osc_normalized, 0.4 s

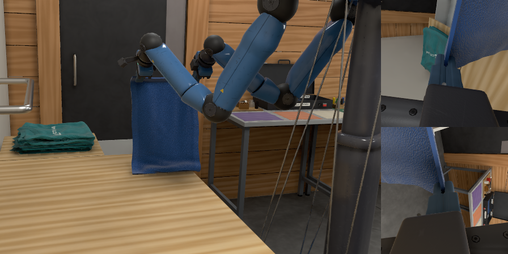R 556 32 1173, 70 -36 -62, 55 -28 79, 3. L 660 236 1173, 70 -35 -62, -55 28 -79, 3. Base. Camera -631 1292 1384, 67 -70 -23, -72 -70 4

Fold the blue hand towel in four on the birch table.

[0.141, -0.067, -0.122, 0.013, 0.026, 0.001, 1.00, 0.136, -0.068, -0.128, 0.008, 0.012, -0.006, 1.00, 0.000, 0.000, 0.000]
